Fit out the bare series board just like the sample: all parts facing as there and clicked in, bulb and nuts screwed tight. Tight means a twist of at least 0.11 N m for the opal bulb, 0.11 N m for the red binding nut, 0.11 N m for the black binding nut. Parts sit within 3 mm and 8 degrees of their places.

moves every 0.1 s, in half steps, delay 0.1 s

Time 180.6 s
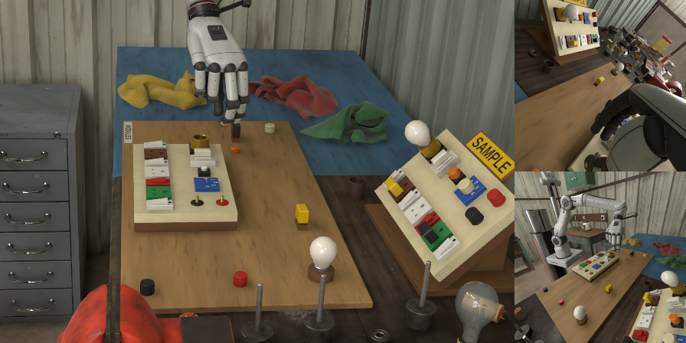C525 R494660667499600499546500411036t521538676i534595678m509595678r486556592l469556583e392580635

R546498596504460498500l501499501
R546502598504460498500
R544506594504462498500
R544508596504460496500
R546510592504460496500
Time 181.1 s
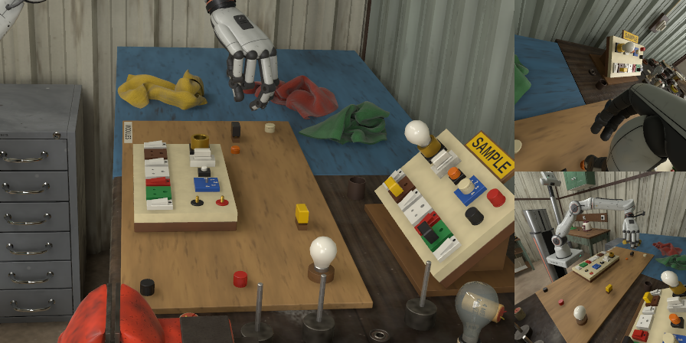C525 R506661694498600499574500433036t521537676i534595678m509595678r486557594l470555585e400591647

R546510592504462498500
R540512582504468498500
R532514568504474496500
R522510542504482496500
R510502518
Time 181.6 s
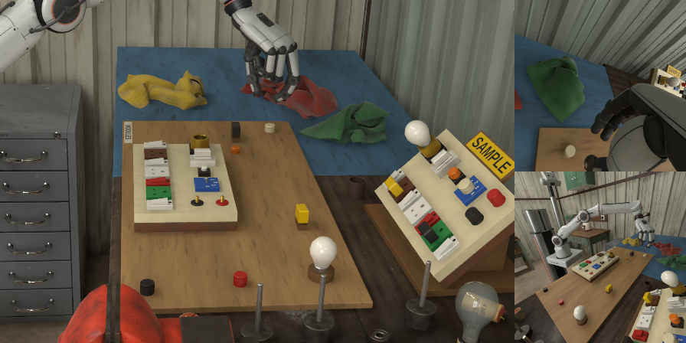C525 R517665717499600498592500460036t521537676i534595678m509595678r486557594l470555585e409608657

hold
hold
hold
R500522496502500500500
R500546496
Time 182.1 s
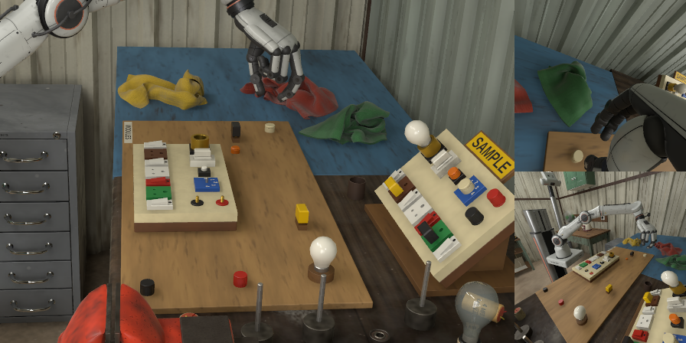C525 R519666719500600500593500463036t521537676i534595678m509595678r486557594l470555585e409609658

R500560496
R500558496
R498546496
R498536498
R498526498
